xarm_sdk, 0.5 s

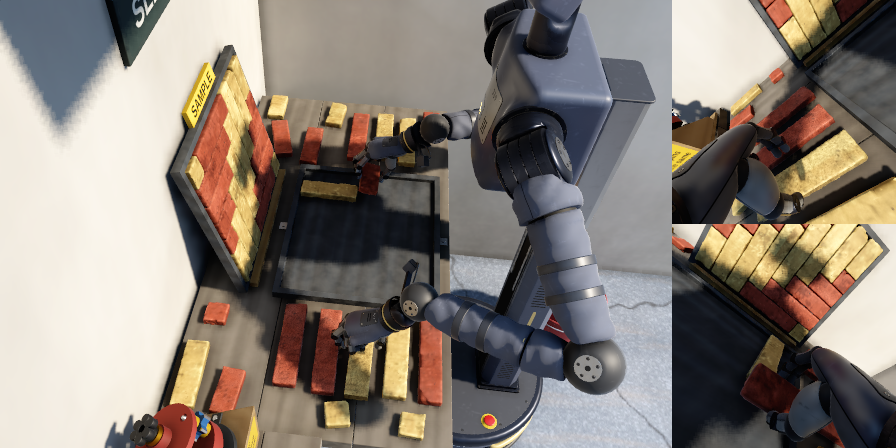R 346 -169 60, 23 0 -97, 97 1 23, 44, tips 15 18 125, 23 77 125, 6 77 125, -10 43 56, -22 42 51. L 327 338 54, -2 0 -100, -100 2 2, 56, tips 15 -11 125, 24 -83 126, 7 -83 125, -9 -41 66, -21 -39 59. Base. Camera 327 996 1176, 6 -66 -75, -99 -12 2
right.set_servo_cartesian([345.8, -168.9, 59.8, 166.8, 0.2, 90.3])
right.set_gripper_position(385)
right.move_thumb(15.1, 18.1, 124.5)
right.move_index(23.4, 76.6, 125.3)
right.move_middle(5.6, 76.6, 125.2)
right.move_ring(-9.9, 42.6, 56.1)
right.move_little(-21.7, 41.8, 51.1)
left.set_servo_cartesian([326.6, 338.2, 54.0, 178.7, 0.2, -90.9])
left.set_gripper_position(500)
left.move_thumb(15.1, -11.3, 124.5)
left.move_index(24.1, -82.6, 125.6)
left.move_middle(6.9, -82.8, 125.3)
left.move_ring(-9.5, -40.5, 66.2)
left.move_little(-21.2, -39.2, 59.4)
base.move(0.0, 0.0, 0.0)

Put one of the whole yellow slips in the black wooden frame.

right.set_servo_cartesian([344.4, -169.9, 35.5, 166.8, 0.2, 90.3])
right.set_gripper_position(256)
right.move_thumb(18.5, 59.0, 109.5)
right.move_index(21.5, 53.6, 119.3)
right.move_middle(5.2, 55.5, 118.3)
right.move_ring(-10.0, 42.8, 55.8)
right.move_little(-21.0, 41.0, 51.6)
left.set_servo_cartesian([326.1, 337.6, 25.4, 178.7, 0.2, -90.9])
left.set_gripper_position(501)
left.move_thumb(15.0, -11.4, 124.5)
left.move_index(24.2, -82.4, 125.6)
left.move_middle(6.8, -83.4, 125.3)
left.move_ring(-9.5, -40.1, 66.0)
left.move_little(-21.0, -39.2, 59.4)
